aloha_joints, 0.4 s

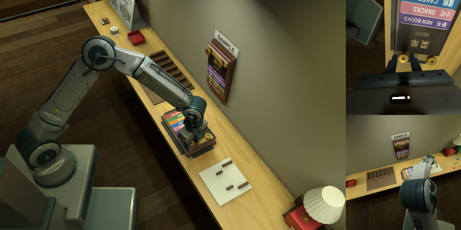R joints 46 46 -46 97 40 54 -149, 173 -522 50, 0 1 -100, 66 -75 -1, 35. Torso joints 471. Base. Camera -407 -466 984, 61 2 -79, 1 -100 -1
[0.810, 0.812, -0.800, 1.696, 0.692, 0.951, -2.607, 0.32, 0.471, 0.000, 0.000, 0.000]

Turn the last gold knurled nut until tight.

[0.800, 0.822, -0.819, 1.696, 0.716, 0.961, -2.511, 0.00, 0.470, 0.000, 0.000, 0.000]
